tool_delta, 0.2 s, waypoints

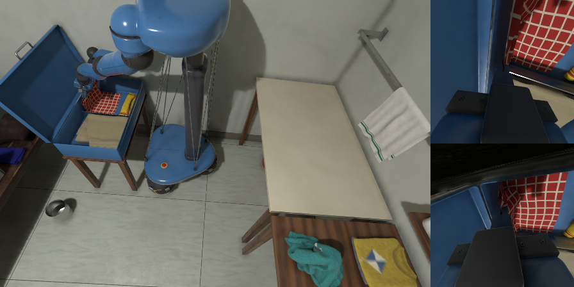R -759 1060 1252, -31 95 1, 95 31 -4, 3. L -766 1058 1084, -31 95 2, 95 31 -4, 2. Base. Camera 1215, 8 81 58, 99 -10 0

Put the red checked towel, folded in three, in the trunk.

R500506505501500500502 L500506504501500500498 B500500500
